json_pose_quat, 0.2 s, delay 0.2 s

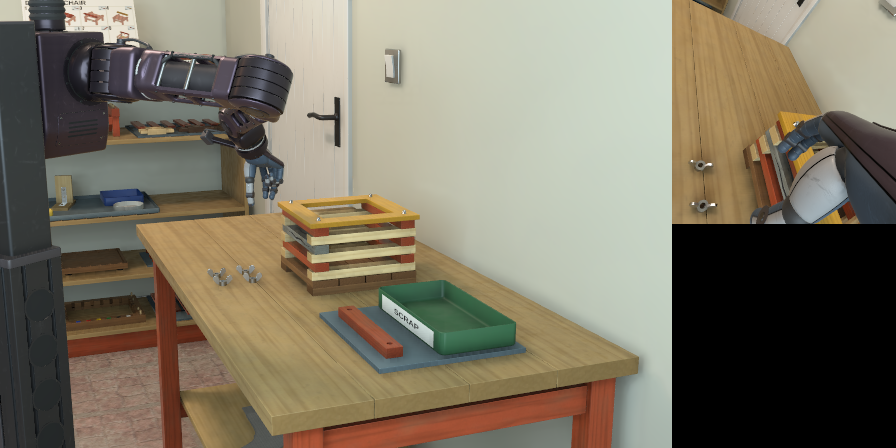R 350 -244 181, 1 3 -100, 98 18 2, 56, tips 13 6 105, 19 74 105, 5 75 105, -9 34 55, -18 33 49. Base. Camera -1029 -1426 544, 79 57 -23, 58 -81 -1
{"arm": {"position": [0.350, -0.244, 0.181], "rotation": [0.006, -0.639, -0.769, -0.016], "gripper": 0.056, "thumb": [0.013, 0.006, 0.105], "index": [0.019, 0.074, 0.105], "middle": [0.005, 0.075, 0.105], "ring": [-0.009, 0.034, 0.055], "little": [-0.018, 0.033, 0.049]}, "base": [0.000, 0.000, 0.000]}

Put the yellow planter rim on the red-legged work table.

{"arm": {"position": [0.395, -0.288, 0.183], "rotation": [0.001, -0.829, -0.559, -0.004], "thumb": [0.013, 0.005, 0.105], "index": [0.020, 0.073, 0.105], "middle": [0.005, 0.073, 0.105], "ring": [-0.008, 0.034, 0.056], "little": [-0.018, 0.033, 0.050]}}
